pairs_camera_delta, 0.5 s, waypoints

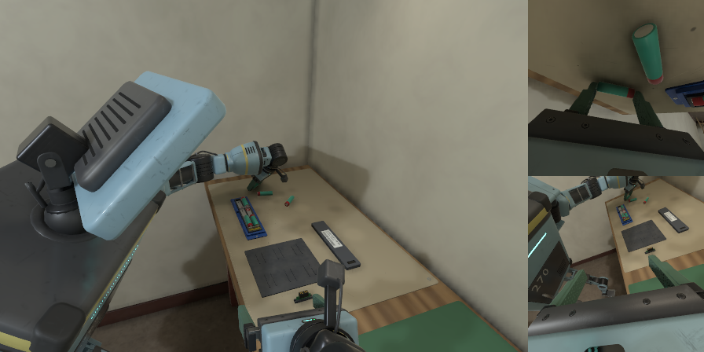R 28 202 438, -25 8 96, 97 -4 26, 110. L -40 37 1279, -44 58 68, -59 39 -71, 64. Base. Camera 623, -2 -90 -44

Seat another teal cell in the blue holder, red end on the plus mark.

R: position x=+0 y=-1 z=+0 | L: position x=-1 y=-31 z=-16 rotation rx=-1.5 ry=+2.4 rz=+2.1 grip=-9 | base forward=+0 left=+0 turn_left=+0.0
